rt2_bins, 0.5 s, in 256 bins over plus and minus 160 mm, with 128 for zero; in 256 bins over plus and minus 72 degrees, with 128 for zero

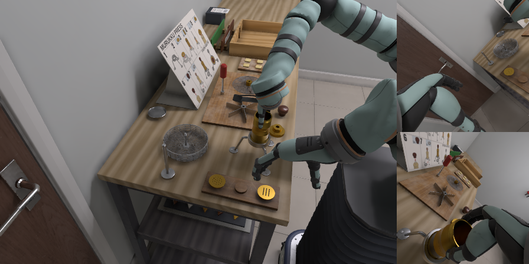R 440 -86 163, 0 0 -100, -11 -99 0, 47, tips 12 7 104, 20 67 106, 6 66 105. L 381 260 320, 0 0 -100, -100 0 0, 81, tips 13 10 103, 18 -89 104, 3 -90 105. Base. Camera 440 589 709, 22 -70 -68, -96 -28 -2

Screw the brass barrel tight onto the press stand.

0 127 129 128 127 129 23 154 129 128 128 128 128 128 128 128 128 128 128 128 128 128 128 0 128 128 128 128 128 128 128 128 128 128 128 128
